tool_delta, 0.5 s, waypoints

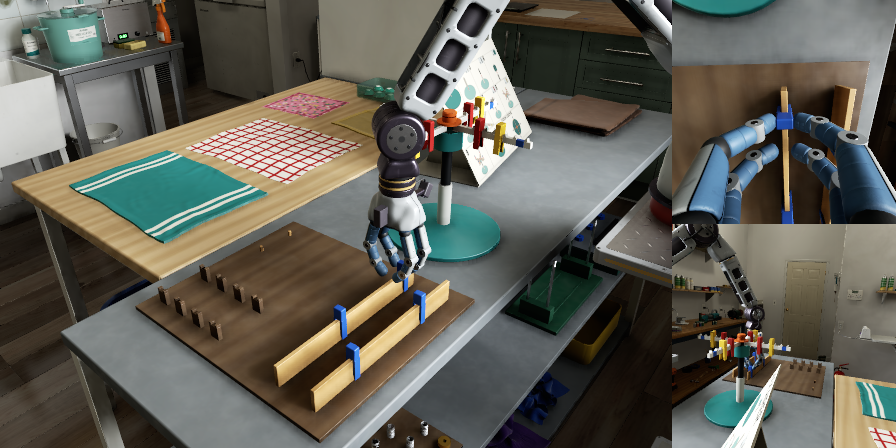R 83 570 853, 0 100 -1, 74 -1 -67, 15, tips 18 -15 147, 18 17 147, -18 15 146, -18 -14 146. Base. Camera 1499, -2 49 87, 100 4 0

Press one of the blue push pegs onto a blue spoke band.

R500500480500500500485t500524487i500466480m500466480r500535479 B500500500
